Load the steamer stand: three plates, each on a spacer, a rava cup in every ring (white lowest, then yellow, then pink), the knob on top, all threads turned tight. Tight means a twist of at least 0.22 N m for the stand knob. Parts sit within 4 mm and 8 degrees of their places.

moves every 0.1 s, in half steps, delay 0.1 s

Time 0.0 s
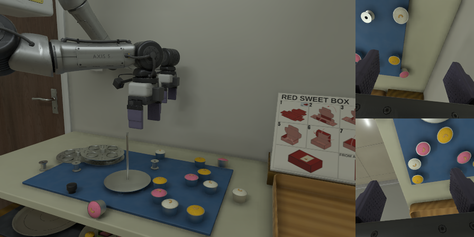C513 R479542416500600500536500593094e405494380 L491541513500600500536500593094e422496557

hold
L495512492500498500500
L488530482501494503500
L480552468502490504500
L473572456502488504500
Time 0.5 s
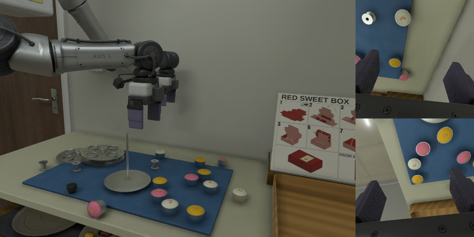C513 R479542416500600500536500593094e405494380 L489546511499600500533500594094e421498556

L471580450501486506500
L468584450501486506500
L473572456501488503500
L477556466501490503500
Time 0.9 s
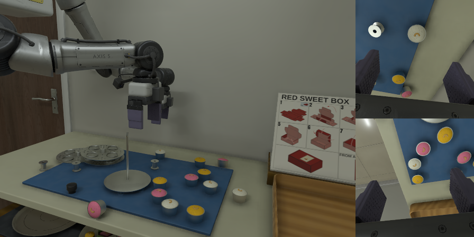C513 R479542416500600500536500593094e405494380 L483563500495600501524500597094e418505546

L485534479501492503500
L497514491
hold
hold
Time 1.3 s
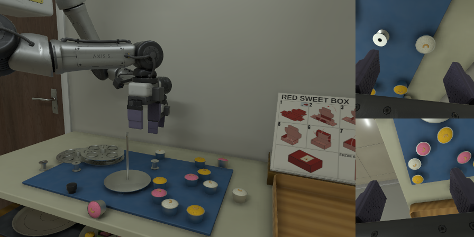C513 R479542416500600500536500593094e405494380 L481569496494600501519500598094e417508540

hold
B503500498
B512500493
B525500487
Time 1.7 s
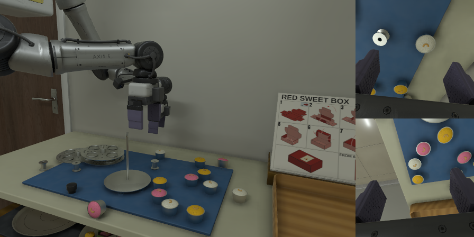C513 R479542415500600500536500593094e405494380 L481569496493600501520500598094e417508540

B537501480
B548501475
B556502470
B561504467
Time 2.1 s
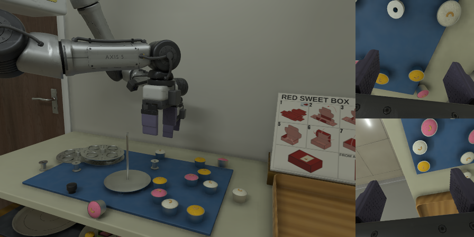C513 R495542398500600500543500590094e419494369 L503569479494600502527500596094e443508528

B564505465
B565507465
B562509466
B557509469
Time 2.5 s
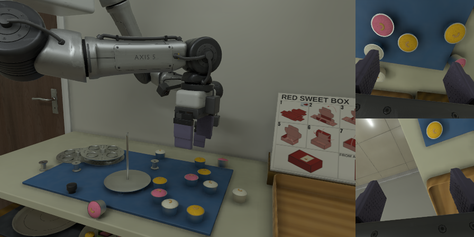C513 R513542379500600500552500586094e432494358 L529569458494600502536500593094e469508514

B550509472
B541509477
B530507483
B518504490
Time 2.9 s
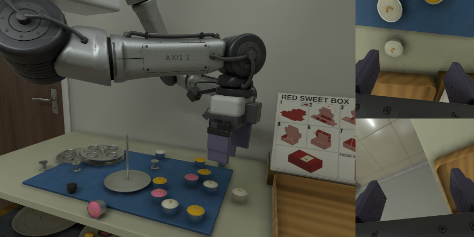C513 R528542362500600500558500581094e446494347 L549569440494600503543500590094e496508500

hold
hold
hold
hold
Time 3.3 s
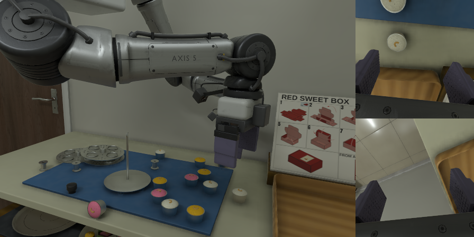C513 R529542360500600500559500581094e449494345 L551569438494600503544500590094e501508497

hold
hold
L497500503
L480502510504494508500
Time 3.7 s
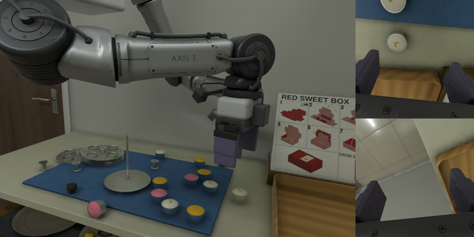C513 R529542360500600500559500581094e449494345 L552569438494600503544500590094e501508497

L459506522507488517500
L439510533509484524500
L426510541510482527500
L416512544512480529500
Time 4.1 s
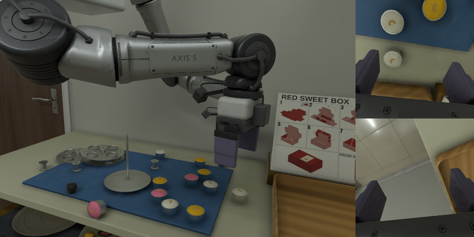C513 R529542360500600500559500581094e449494345 L542570443481598507535500594094e498509499

L414514545511480531460
L411516547508480532460
L409516548507480532460
L406516549505480531500
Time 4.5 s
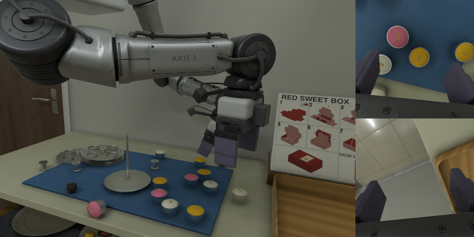C513 R529542360500600500559500581094e449494345 L523573453458590509521500598094e489510505

L409516548505480531500
L410518549505480531463
L411520547503482530500
L412522545501482530500e459490529
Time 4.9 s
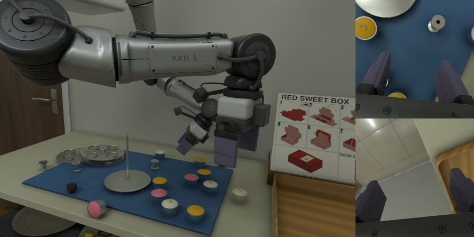C513 R529542360500600500559500581094e449494345 L503577464437578504506500600061e477510511

L414522544500480532500e470486532
L422524540500480532500e474492521
L429528536498480531500
L446532524496484524500
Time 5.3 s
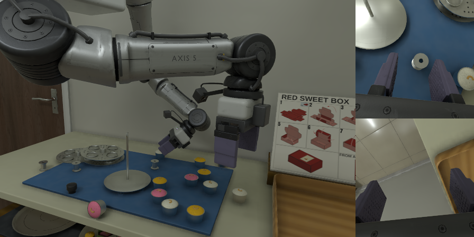C513 R529542360500600500559500581094e449494345 L483583474420559491489500599047e467508517

L465532518497490516500
L484522510
L495508503
hold
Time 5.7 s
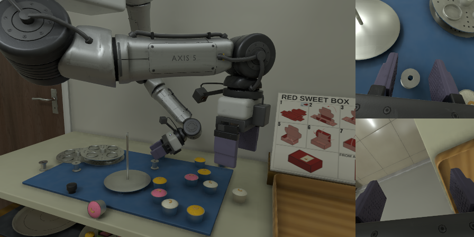C513 R529542360500600500559500581094e449494345 L478588476416553487485500599047e466509515

hold
L501530498
L503556499
L503554497
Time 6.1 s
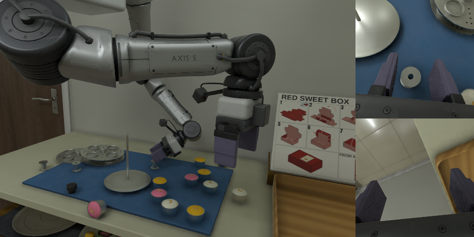C513 R529542360500600500559500581094e449494345 L478592476416553487485500599047e467509514

L502538501
L500520500
hold
L500500500
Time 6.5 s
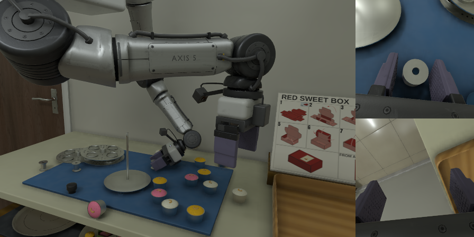C513 R529542360500600500559500581094e449494345 L479599476416553487485500599047e471512507

L499500502502500501480
hold
hold
hold
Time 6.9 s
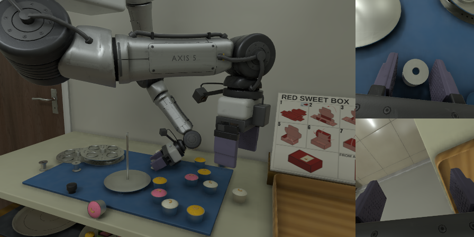C513 R529542360500600500559500581094e449494345 L479599476416553487485500599042e471512507

hold
hold
L500498500
L500494500500500500496
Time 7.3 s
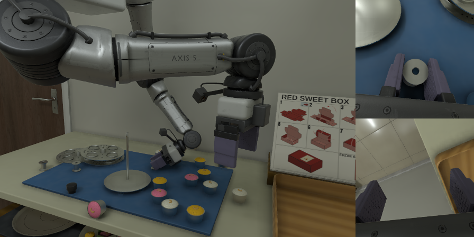C513 R529542360500600500559500581094e449494345 L479599476416553487485500599030e471512507

L500488500
L501474498
L499456496500498500500
L493430489500490500500
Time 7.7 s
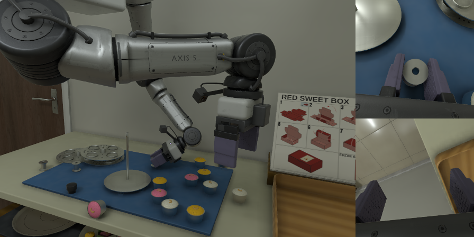C513 R529542360500600500559500581094e449494345 L479595475416553487485499599030e470511509

L490408480500484500500
L487400470499480502500e454470552
L483400461499476502500e460470550
L478404451497472501500e452474537
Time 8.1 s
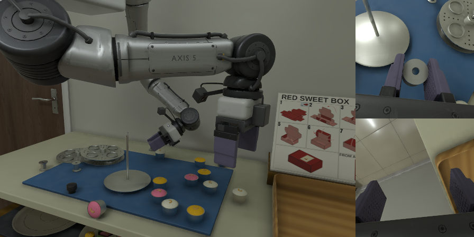C513 R529542360500600500559500581094e449494345 L477575470419554478473499596030e460506520

L472408443497470501500e439482518
L471416436499466502500
L471424436499464502500
L475442441499466502500
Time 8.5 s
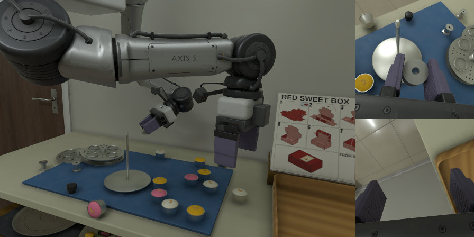C513 R529542360500600500559500581094e449494345 L470554457427553457449500586030e444501525

L480464451499470502500
L488482471498482499500
L497494491498494499500
hold
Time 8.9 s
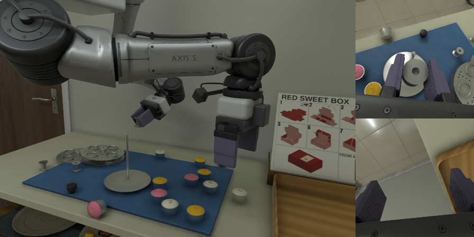C513 R529542360500600500559500581094e449494345 L467549450434553447437500578030e437500523

hold
L475504481
L455508464
L455508464
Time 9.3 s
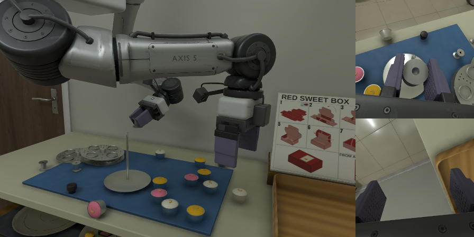C513 R529542360500600500559500581094e449494345 L464550448434553447437500578030e436500522

L472506476
L487502489
hold
hold
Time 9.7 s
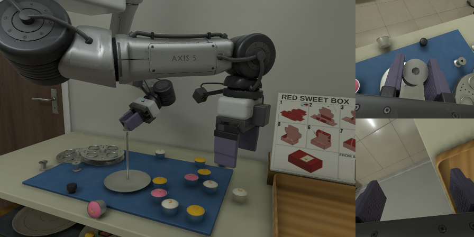C513 R529542360500600500559500581094e449494345 L459551443434553447437500578030e431500519

L502500501
hold
L500504500
L500508500
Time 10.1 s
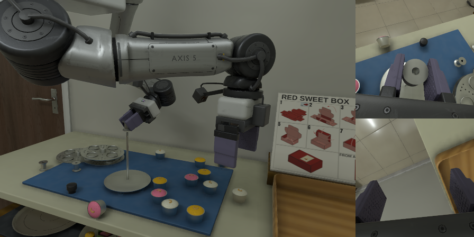C513 R529542360500600500559500581094e449494345 L459551443434553447437500578030e432500519

L500510500e496502492
L502512501
L501512498503500499500
L501512498506500494500
